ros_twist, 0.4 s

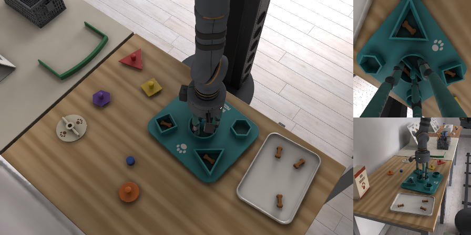R 477 267 34, 0 0 -100, 99 -10 -1, 46. Camera 894 525 996, -35 -31 -88, -63 78 -2

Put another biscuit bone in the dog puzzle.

twist: {linear: {x: 0.000, y: 0.000, z: 0.036}, angular: {x: 0.00, y: 0.00, z: 0.00}}
gripper: {position: 0.045}
